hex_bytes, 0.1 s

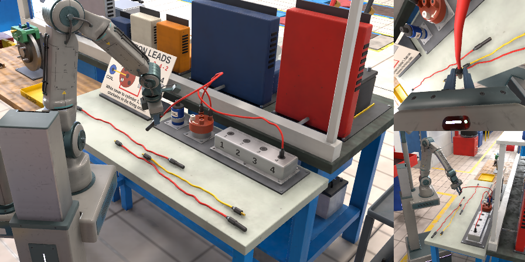R -140 791 1476, 3 93 36, 27 34 -90, 16. Base. Camera 983, 1 49 87, 100 -1 0

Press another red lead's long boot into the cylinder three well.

9318E07E67FF897726FF2800800800
